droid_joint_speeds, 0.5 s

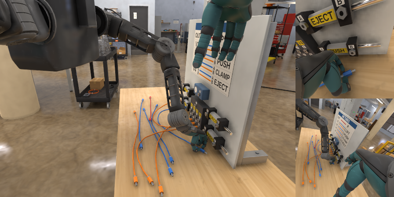R joints 107 62 -94 95 -53 75 148, 512 -244 513, -17 7 -98, 39 92 0, 96, tips 15 -12 123, 21 106 124, 4 106 125, -13 107 122. L joints 69 12 -130 70 -144 62 -24, 561 128 4, 22 -17 -96, -61 -79 0, 8, tips 17 -30 106, 18 -64 108, 6 -43 74, -10 -40 66. Torso joints 570. Base. Camera 478 -629 575, -22 90 -38, 97 24 0

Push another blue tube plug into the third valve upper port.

[0.00, 0.00, 0.00, 0.00, 0.00, 0.00, 0.00, 0.00, 0.000, 0.000, 0.000, 0.000, 0.000, 0.000, 0.000, 0.000, 0.000, 0.000, 0.000, 0.000, -0.06, 0.01, 0.07, -0.04, -0.05, 0.01, -0.04, 0.93, 0.001, -0.005, 0.001, 0.001, 0.004, 0.000, 0.000, 0.000, 0.000, 0.000, 0.000, 0.000, -0.002, 0.000, 0.000, 0.000]
